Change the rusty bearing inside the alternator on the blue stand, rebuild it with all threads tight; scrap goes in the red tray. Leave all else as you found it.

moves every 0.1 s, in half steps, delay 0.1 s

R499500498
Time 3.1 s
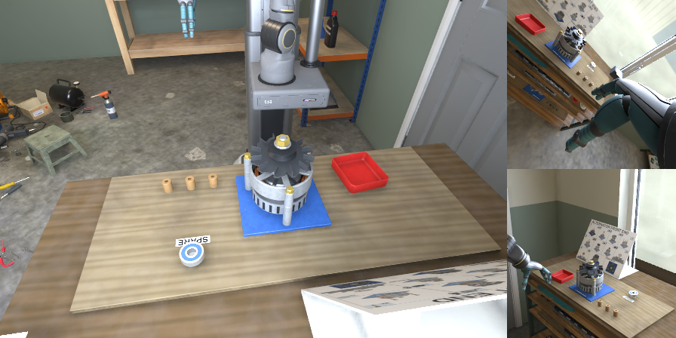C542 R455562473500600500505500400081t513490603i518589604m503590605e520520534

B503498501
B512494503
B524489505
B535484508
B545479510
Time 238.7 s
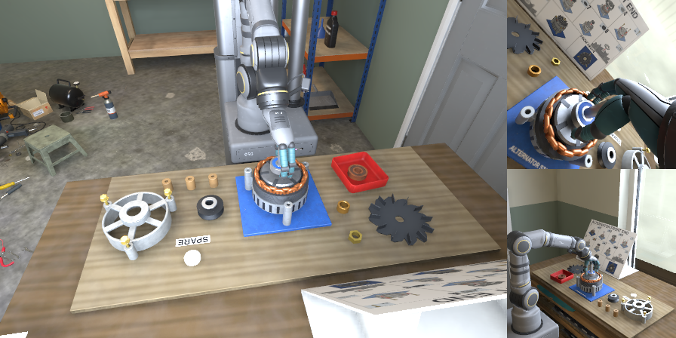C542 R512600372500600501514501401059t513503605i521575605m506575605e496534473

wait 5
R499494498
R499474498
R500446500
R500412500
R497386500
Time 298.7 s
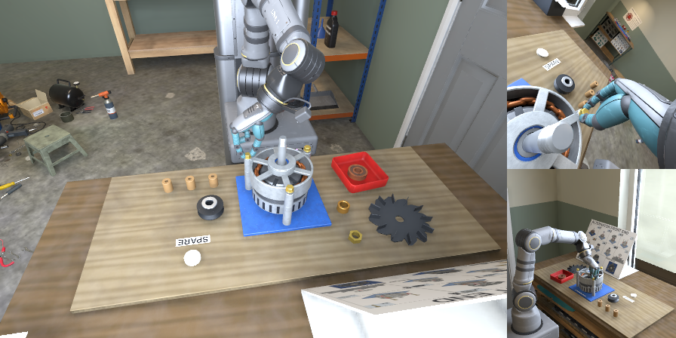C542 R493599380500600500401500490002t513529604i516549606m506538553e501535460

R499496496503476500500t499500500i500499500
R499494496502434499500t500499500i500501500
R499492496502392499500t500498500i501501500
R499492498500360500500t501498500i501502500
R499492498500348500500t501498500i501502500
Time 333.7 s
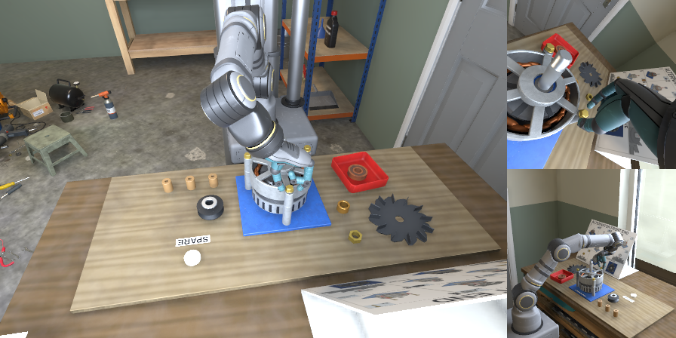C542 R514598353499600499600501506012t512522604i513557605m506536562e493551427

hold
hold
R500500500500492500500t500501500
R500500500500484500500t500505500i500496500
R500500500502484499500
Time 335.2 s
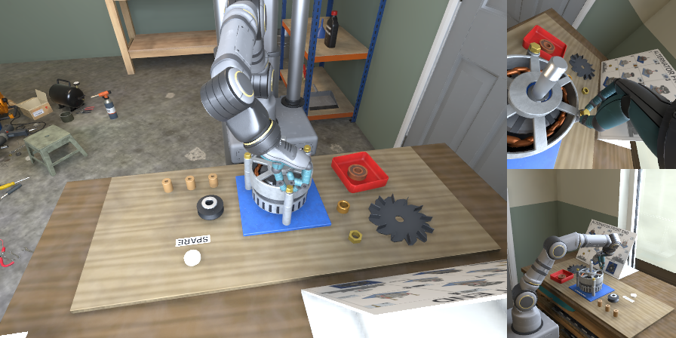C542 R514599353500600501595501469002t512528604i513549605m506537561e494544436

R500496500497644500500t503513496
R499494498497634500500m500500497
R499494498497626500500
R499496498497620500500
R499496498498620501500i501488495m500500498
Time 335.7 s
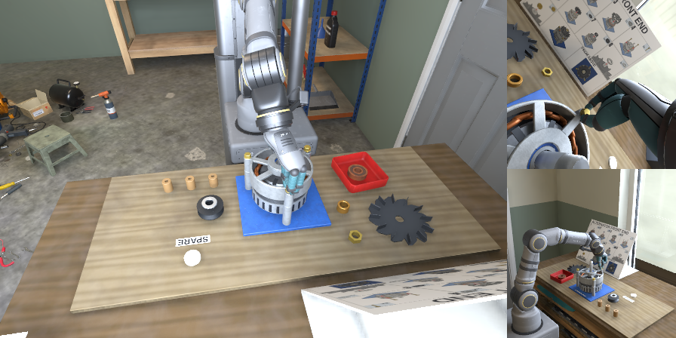C542 R514599354500600502526502403002t512529604i514550605m506537557e500536454

R500496500497624502500
R500496500498632504500
R500496500496642505500i502488496m500500498
R500496500496652505500
R500496500498660504500
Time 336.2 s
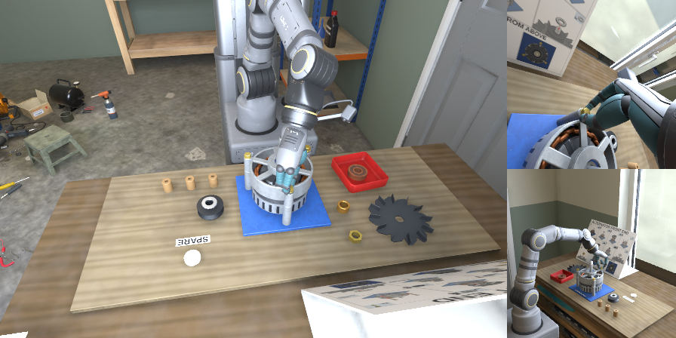C542 R514599354502600502443503418001t512530604i513550605m506537555e506537451

R500496500499644506500
R500498500501598504500
hold
hold
hold
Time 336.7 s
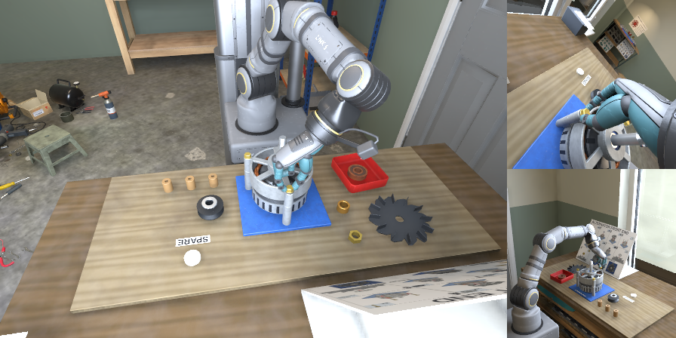C542 R514599354501600500401501488002t512529604i513550605m506537554e517548435

hold
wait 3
R498496501
hold
hold
R498496501500492500500t502508498i501493498
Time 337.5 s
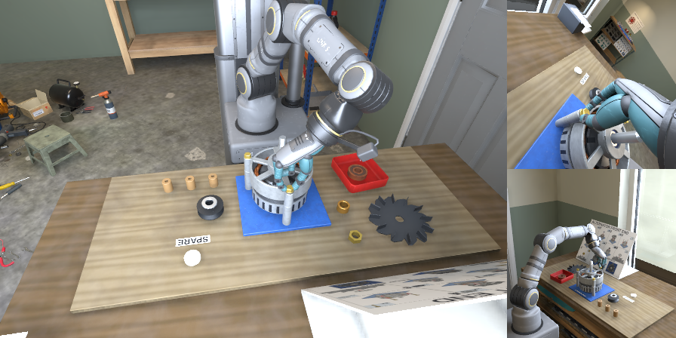C542 R514599354500600501400500490002t512529604i513550605m506537554e517548434

R498496501500476500500t500501500i500499500
R498494501500436500500t500499500i500501500
R497492500499394498500t500499500i500501500
R499490498499362498500t500498500i500502500
R499492498499348498500t500498500i500503500
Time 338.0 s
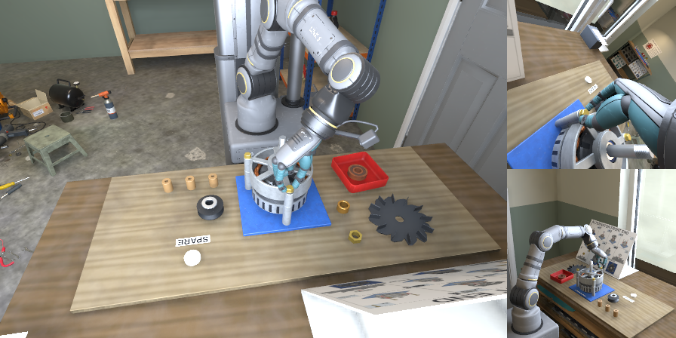C542 R514598354501600501411501455005t512527605i513551605m506537554e514543440

R499494498500352500500t499496499i500504499
R499496498499362498500i500503500
R499496498497372500500t500497500m500499504
R499496498496378498500m500500505
R500496497496382498500i500501500m500500505
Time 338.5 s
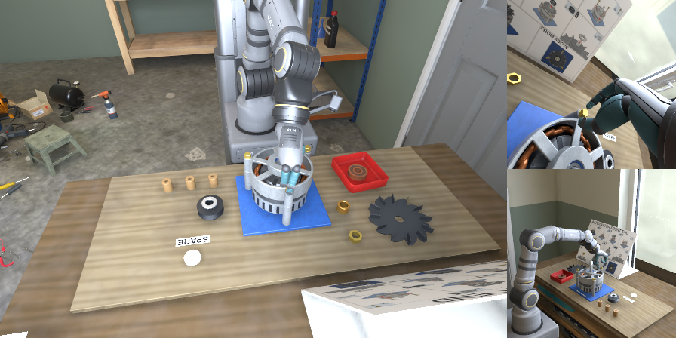C542 R514598354500600502488502401011t512522604i513556605m506536555e503536455

R498498497499376498500m499500504
R499498496499368498500m499500504
R499500496499356496500
R500500497498348494500
R500502497498342494500
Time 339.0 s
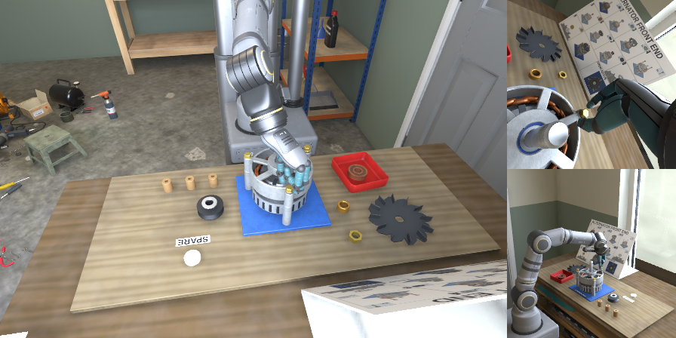C542 R514598354498600501570502429012t512522604i513557605m505536562e498538449

R500504497501340494500
R499506498502366496500
R497506500502414496500
R497504502
R498502504502486499500
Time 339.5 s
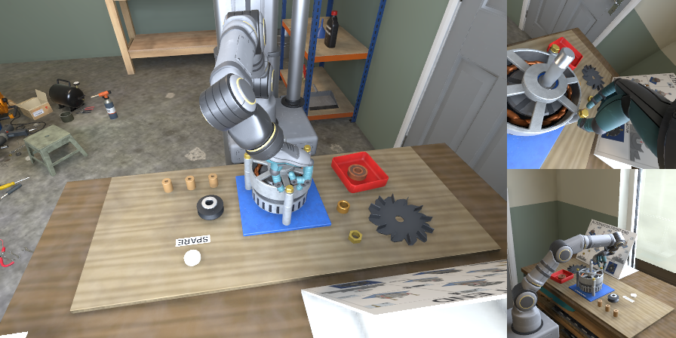C542 R514598353500600500599500510012t512522604i513557605m505537562e493552426

R500500503
hold
hold
R499500498500488500500t501503500i500498500
R499500498499476498500t501505500i500496500
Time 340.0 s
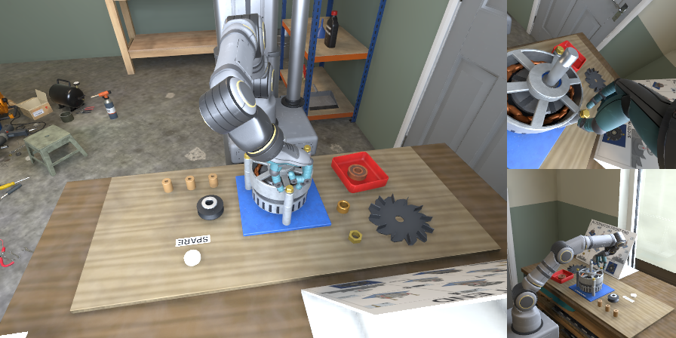C542 R514598354500600500599500514012t512522604i513557605m505537562e493553425

R499500498499476498500
R500500500t500505500i500496500
R500500500500498500500t500504500i500496500
R500500500500508500500t500504500i500495500
R500500500500520500500t500499500i500495500
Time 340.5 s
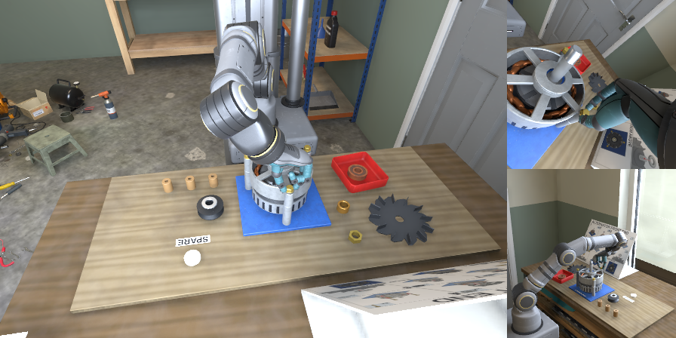C542 R514599353500600500597500524004t513527605i513551605m505537562e493556422

R498500501500538500500t500502500i500499500
R498500501500576500500t501507498i501495498
R497498500500614500500t501513496i502491496m500500497
R498498501500644500500t502516495i502487495
R500496500500654500500t502515495
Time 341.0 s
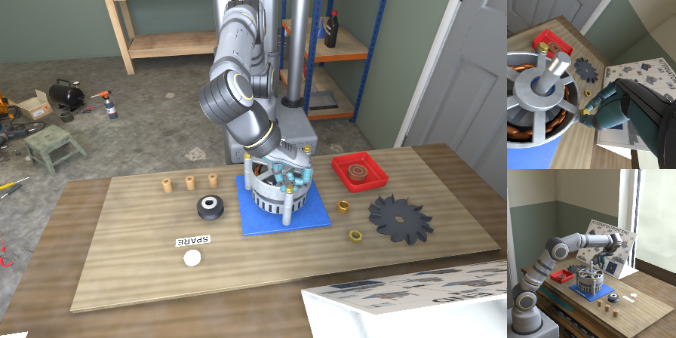C542 R514599353500600500598500479002t512528605i514549605m505537561e493548431

R500496500500652500500m500500497
R500496500499644498500
R499494498497634500500m500500497
R499494498497626500500
R499496498498620501500m500500498
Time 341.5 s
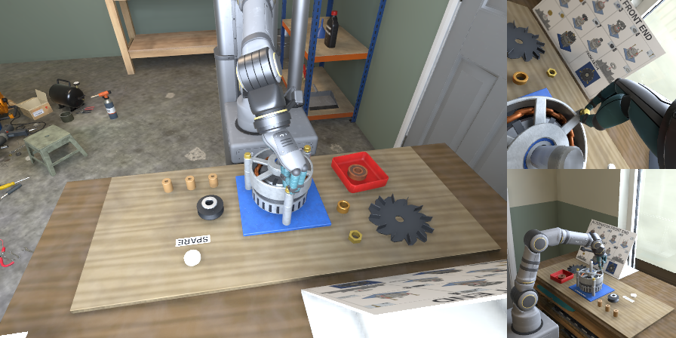C542 R514599354500600502534502406001t512529604i513550605m505537557e499537452

R499496498497620502500
R499496498497624502500m500500498
R500496500497632502500
R500496500497642502500
R500496500498652504500m500501498e570542420
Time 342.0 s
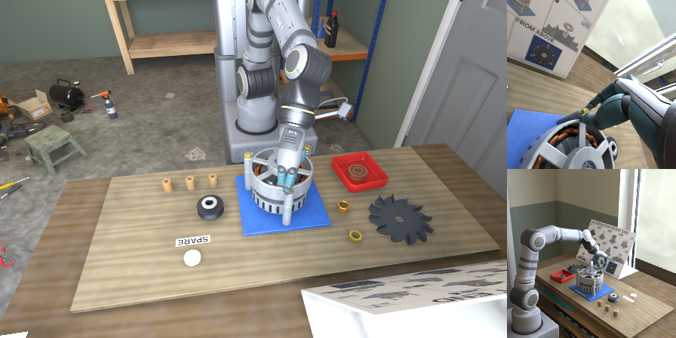C542 R514599354502600502451502413001t512530604i513550605m505537554e504536453

R499496498499660506500
R500496500499644506500
R500498500499598506500
hold
hold
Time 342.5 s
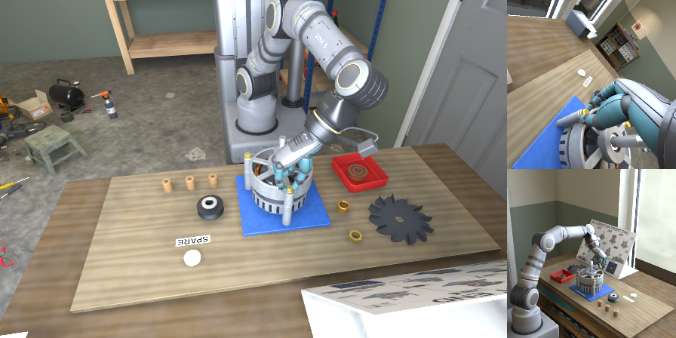C542 R514599354501600500401501486002t512529605i513549605m505538553e517547436

hold
hold
R498498501500492500500t504512496i502489496
R498496501500476500500t502505499i501495499
R498494501500436500500t500499500i500501500
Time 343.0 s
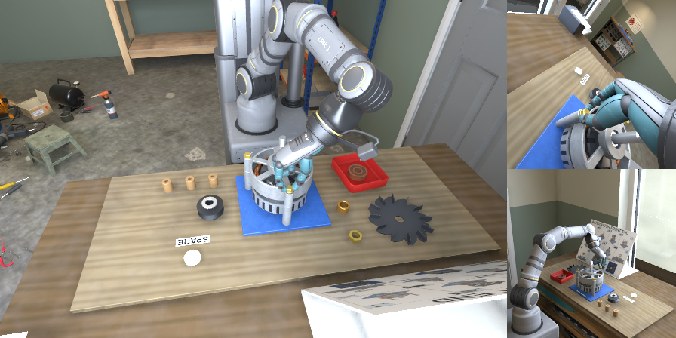C542 R514599354500600500401500488002t512529605i513549605m505538553e518548435

R499492498502394499500t499499500
R499490498502362499500t499498500i500502500
R499492498500348500500t499498500i499502500
R499494498500352500500t499496500i499504500m500500501
R499496498497362500500t500495499i500505499m500500502
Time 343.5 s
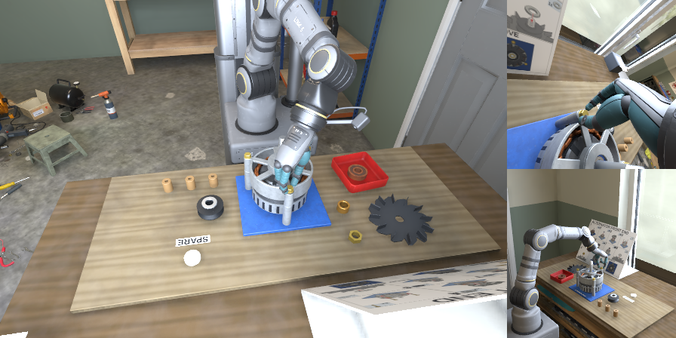C542 R514598353500600501438501422007t512525605i513552606m505538552e509539448

R499496498499372498500t501497500i500504500m500499506
R499496498497378500500i500502500m500499507
R499496498497380500500t501500500m500500504
R498498497498376497500m500501503
R498498497499368496500m500500502
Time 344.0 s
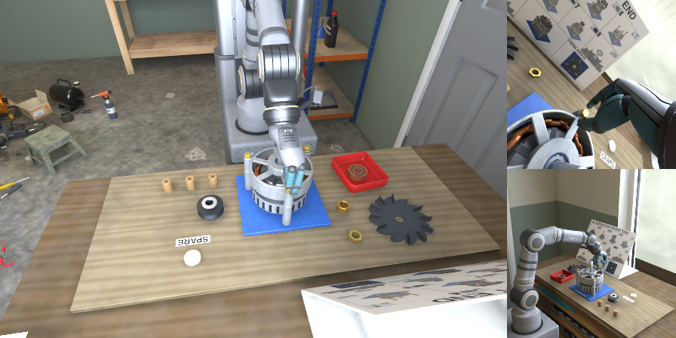C542 R514598354499600501521502402013t513522605i513557605m505537559e501536455

R499500496499358496500m500500502
R500500497499348496500
R500502497499342496500m500500501
R500504497501340494500
R499506498501366494500m500500501
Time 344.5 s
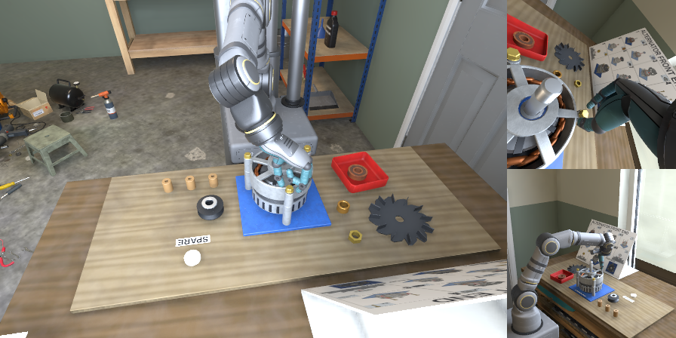C542 R514598353498600500594502465012t513522605i513557605m505537561e496542440

R498506501502414496500
R497504502502458496500
hold
hold
hold
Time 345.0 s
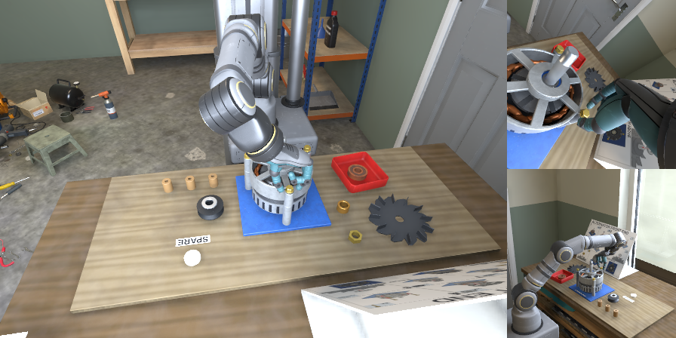C542 R514599353500600500599500513012t513522605i513557605m505537562e493553425

R500498500500486500500t500503500i500497500
R500498500500474500500t500505500i500495500
R500500500500474500500t500505500i500495500
Rt500505500i501495500
R500500500500498500500t500505500i501494500
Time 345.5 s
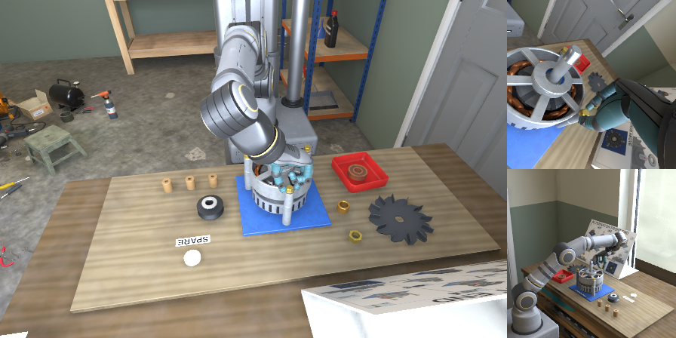C542 R514599353500600500597500525006t513526605i513552605m505537562e493556422

R500500500500508500500t500499500i501495500
R498500501500522500500t500502499i500498499
R497500500500540500500t500508498i500494498
R497498500500578500500t501514496i501490496m500500497
R499498498500616500500t502515495i502487495
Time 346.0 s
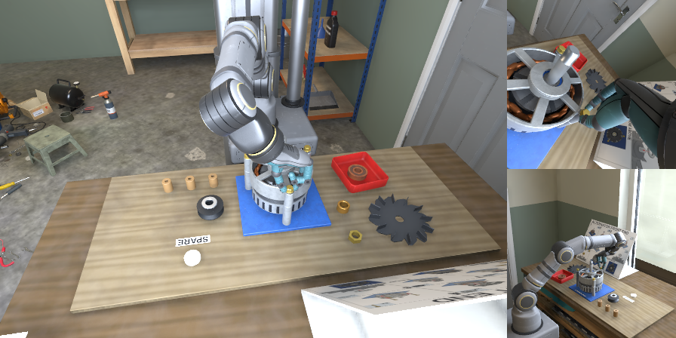C542 R514599353500600500599500512003t512528605i513550606m505537562e493554424

R500498500500644500500
R500496500500654500500t502515495i502487495m500500497
R500496500498652501500t502515495
R499496498498644501500m500500497
R499494498497634500500
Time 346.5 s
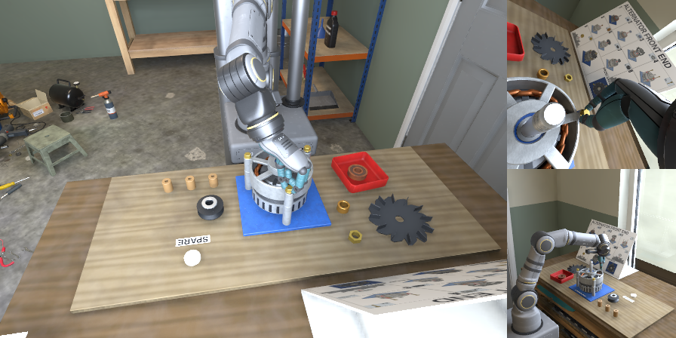C542 R514599353499600501566502424002t512528604i513549605m505537557e498539445

R499494498497626500500
R499496498497620500500m500500498
R499496498497620502500
R499496498497622502500
R500496500498630504500m500500498
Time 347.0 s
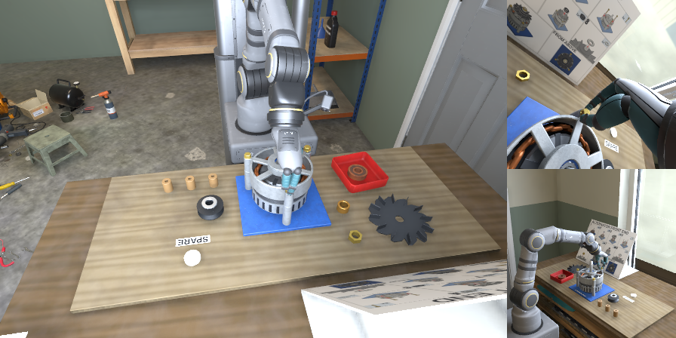C542 R514599354501600502485502401002t512529604i513550605m505537555e502536455

R500496500498642504500
R500496500498654504500
R497496500499660506500
R500498500499644506500
R500498500499598506500
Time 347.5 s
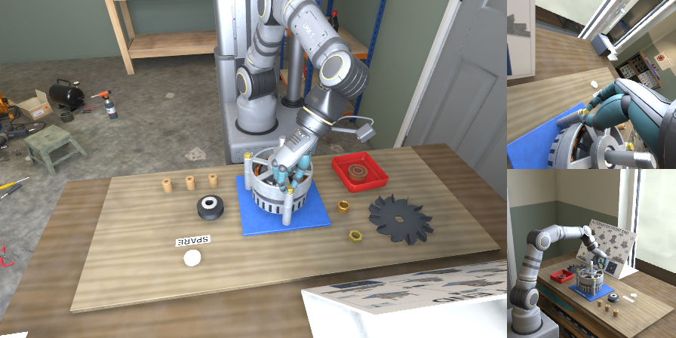C542 R514599354502600500408502460002t512529604i513549605m505537553e512541444

hold
hold
hold
hold
R498498501500492500500t503512496i502488496
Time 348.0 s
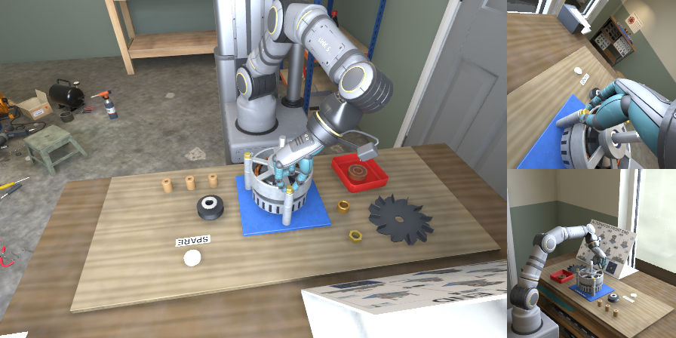C542 R514599354500600500400500491002t512529604i513549605m505537553e518548434

R498496501500476500500t502505499i501495499
R498494501502434499500t500499500i500501500
R499492498502392499500
R499492498502360499500t499499500i499502500
R499492498500348500500t499498500i499502500
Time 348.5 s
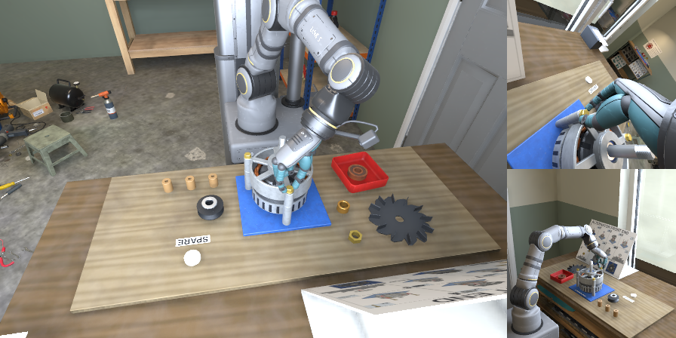C542 R514598353501600501411501454005t512527605i513551606m505537553e515543441

R497494500500354500500t500496499i500504499m500500501
R497494500497364500500t500495499i500505499m500499504
R499496498499372498500t501496500i500504500
R500496497497378500500t501498500m500500506
R499496496499380498500m500500505
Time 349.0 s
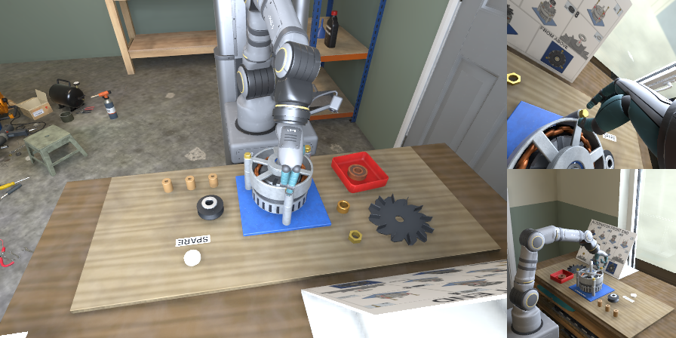C542 R514598354500600502488502401012t512522604i513557605m505536556e503536455

R499498496498376497500
R499498498499368496500
R499500498499356496500m500500502
R499500498499348496500
R500502497498342494500
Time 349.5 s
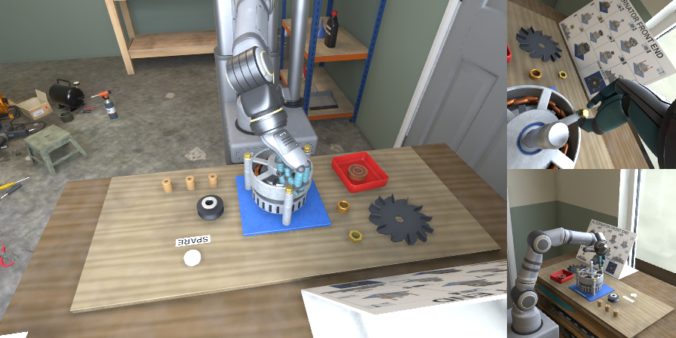C542 R514598354498600501570503429012t513522604i513557606m506536562e499538449

R500504497501340494500
R499506498501366494500
R497506500502412496500
hold
hold
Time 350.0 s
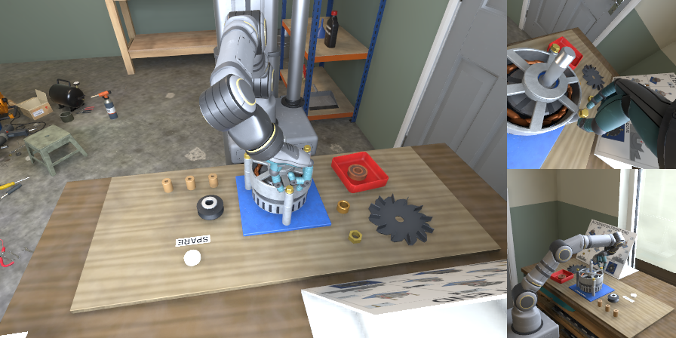C542 R514599353499600500599501510012t513522604i513557605m506536562e493552426

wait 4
R500500500
hold
R503500500
hold
hold
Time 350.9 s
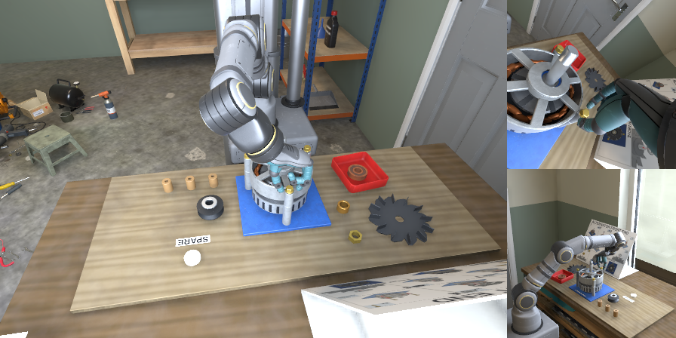C542 R514599353500600500599500514012t513522604i513557605m506536562e493554424

hold
hold
R497500500500490500500t500504500i500494500
R497500500500480500500
R497500500500480500500t500504500i500494500
Rt500503500i501494500
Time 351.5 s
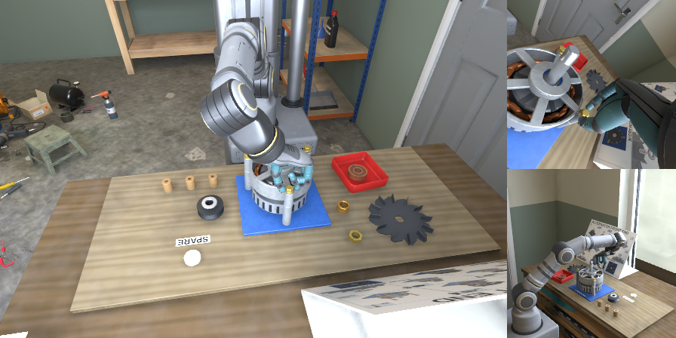C542 R514599353500600500598500520007t513525604i513552606m506536562e493555423

R500500500500498500500t500503500i501494500
R500500500500508500500t499503500i500498499
R498500501500518500500t500501500i501496499
R497500500500534500500t500506498i501491497m500500499
R497500500500572500500t501511496i502486495m500500497
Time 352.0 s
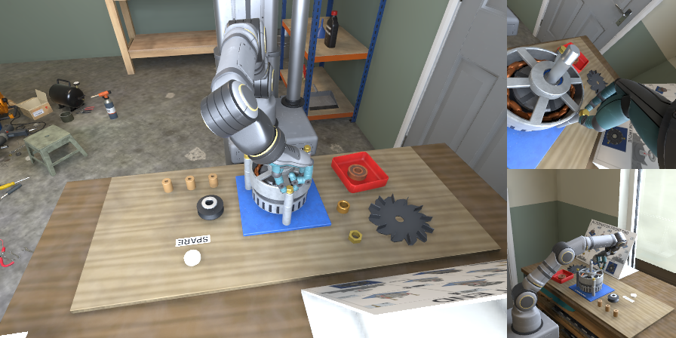C542 R514599353500600500598500517004t513526605i513549606m506536562e493555423

R497498500500612500500t502513495i503485494
R498498501500642500500m500500497
R498498501500654500500i502487495m500500497
R498496501498652501500
R498496501498646501500t504512496m500500497
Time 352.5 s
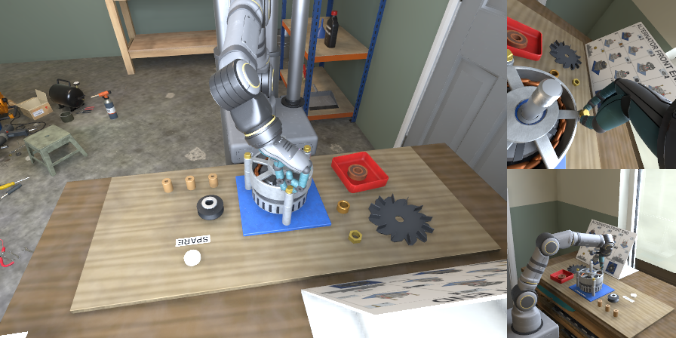C542 R514599353499600501580501440002t511527604i515547605m506537558e496541440

R498496501497636500500
R498496501497626500500
R498496501497620500500m500500498
R500496500497618502500
R500496500497622502500
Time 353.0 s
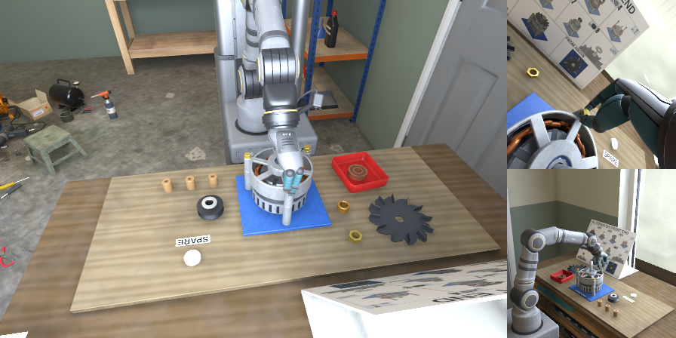C542 R514599353501600502501502400002t512528603i513549606m506537555e501536455

R501496502498630504500t503511497m500501498
R501496502498644504500
R501498502498654504500e575542419
R501498502498660504500
R503498500499642506500
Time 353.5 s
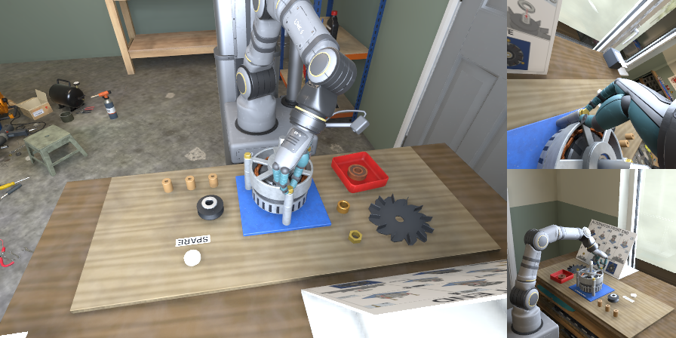C542 R513599354502600501419502441003t513528604i513548606m506538553e510539448

R503498500499596506500
R503498500501550504500
hold
hold
hold
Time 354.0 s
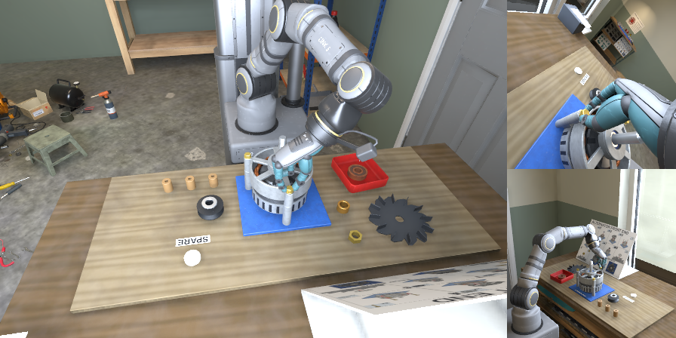C542 R513599354500600500400500490003t513528604i513548606m506538553e519548435

R503498500500492500500t503510497i502488496
R503498500500476500500t501504499i501495499
R502494499500434500500t500499500i500501500
R502492499502392499500
R500492500502360499500t500498500i500501499
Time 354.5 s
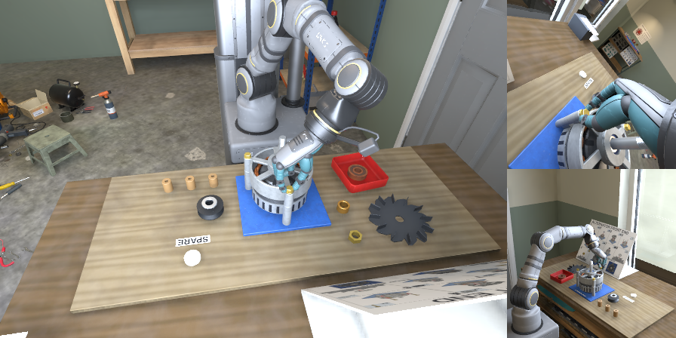C542 R514599354500600500404500472005t513527604i513550606m506538553e518546437

R498492501500348500500t500497500i500501499
R499494498499354498500t500495500i500504499m500500501
R499494498499364498500t500495500i500506499m500500502
R498496497499374498500t500498500m500499506
R498496497497378500500i500503500m500500505
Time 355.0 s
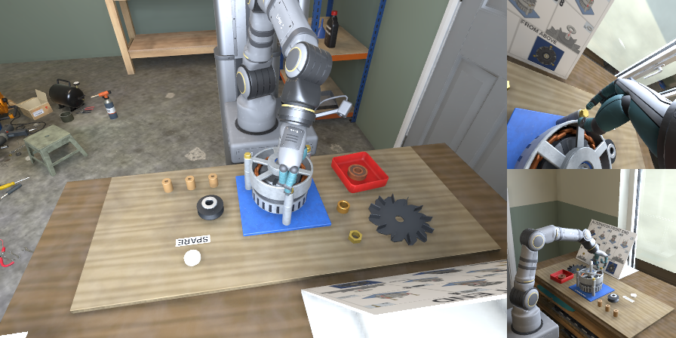C542 R514598354500600502471502404012t513522604i513556605m506538554e505536454

R498496497497380500500m500500505
R498498497498376497500m500500504
R499498498499368496500i500499500m500499503
R500500497499356496500m499499503
R500500497499348496500
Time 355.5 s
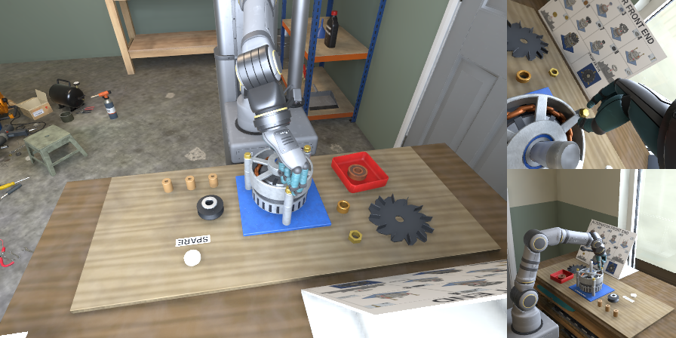C542 R514598354498600502554502416012t513522604i513557605m506537561e500537452

R500502497501342494500
R499504498501340494500
R497506500501366494500
R497506500502412496500
hold
